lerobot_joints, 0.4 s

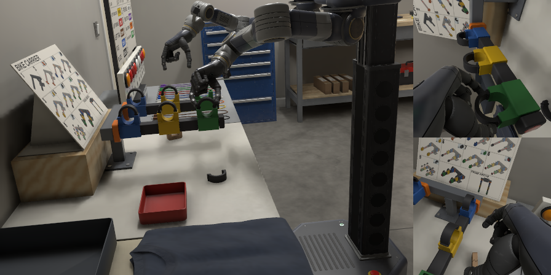R joints 33 85 -71 86 68 -66 61, 603 -46 281, 0 46 -89, 100 0 0, 49, tips 15 3 125, 15 91 125, 6 43 74, -10 40 66, -22 39 59. L joints 31 98 -105 104 42 -103 55, 518 250 214, 0 76 -64, -100 0 -1, 33, tips 13 -13 124, 16 -77 125, 7 -45 63, -10 -43 56, -22 -42 51. Torso joints 577. Base. Camera 551 1531 560, -2 -94 -34, -100 5 -8
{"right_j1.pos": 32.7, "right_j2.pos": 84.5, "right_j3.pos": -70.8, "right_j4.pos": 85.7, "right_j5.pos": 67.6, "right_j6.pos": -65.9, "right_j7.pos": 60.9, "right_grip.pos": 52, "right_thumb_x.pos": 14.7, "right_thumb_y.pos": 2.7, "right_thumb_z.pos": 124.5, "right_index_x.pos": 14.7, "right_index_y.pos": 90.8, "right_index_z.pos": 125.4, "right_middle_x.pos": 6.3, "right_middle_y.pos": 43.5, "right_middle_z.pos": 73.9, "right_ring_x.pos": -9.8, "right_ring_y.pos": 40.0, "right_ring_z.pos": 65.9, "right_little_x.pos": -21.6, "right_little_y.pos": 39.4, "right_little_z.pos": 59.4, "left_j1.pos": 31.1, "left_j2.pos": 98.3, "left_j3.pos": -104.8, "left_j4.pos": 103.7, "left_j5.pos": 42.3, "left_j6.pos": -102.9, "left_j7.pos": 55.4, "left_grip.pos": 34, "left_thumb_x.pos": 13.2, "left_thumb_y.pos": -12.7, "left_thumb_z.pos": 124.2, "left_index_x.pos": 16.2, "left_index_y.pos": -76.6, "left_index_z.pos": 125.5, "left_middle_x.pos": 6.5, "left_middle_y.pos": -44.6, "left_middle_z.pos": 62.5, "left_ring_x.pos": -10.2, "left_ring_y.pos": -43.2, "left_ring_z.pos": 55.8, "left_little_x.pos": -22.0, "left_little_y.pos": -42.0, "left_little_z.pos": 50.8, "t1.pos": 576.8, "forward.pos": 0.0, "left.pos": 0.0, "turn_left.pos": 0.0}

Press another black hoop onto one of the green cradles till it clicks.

{"right_j1.pos": 32.7, "right_j2.pos": 84.5, "right_j3.pos": -70.9, "right_j4.pos": 85.5, "right_j5.pos": 67.6, "right_j6.pos": -65.8, "right_j7.pos": 60.8, "right_grip.pos": 51, "right_thumb_x.pos": 14.6, "right_thumb_y.pos": 3.0, "right_thumb_z.pos": 124.5, "right_index_x.pos": 14.7, "right_index_y.pos": 90.8, "right_index_z.pos": 125.4, "right_middle_x.pos": 6.3, "right_middle_y.pos": 43.5, "right_middle_z.pos": 74.0, "right_ring_x.pos": -9.8, "right_ring_y.pos": 40.1, "right_ring_z.pos": 66.0, "right_little_x.pos": -21.4, "right_little_y.pos": 39.3, "right_little_z.pos": 59.5, "left_j1.pos": 31.0, "left_j2.pos": 98.1, "left_j3.pos": -105.0, "left_j4.pos": 103.5, "left_j5.pos": 42.2, "left_j6.pos": -102.9, "left_j7.pos": 55.5, "left_grip.pos": 42, "left_thumb_x.pos": 13.2, "left_thumb_y.pos": -8.7, "left_thumb_z.pos": 124.3, "left_index_x.pos": 15.2, "left_index_y.pos": -82.3, "left_index_z.pos": 125.5, "left_middle_x.pos": 6.5, "left_middle_y.pos": -44.7, "left_middle_z.pos": 62.5, "left_ring_x.pos": -10.6, "left_ring_y.pos": -42.8, "left_ring_z.pos": 55.4, "left_little_x.pos": -21.6, "left_little_y.pos": -42.0, "left_little_z.pos": 50.8, "t1.pos": 576.9, "forward.pos": 0.2, "left.pos": 0.2, "turn_left.pos": 0.0}
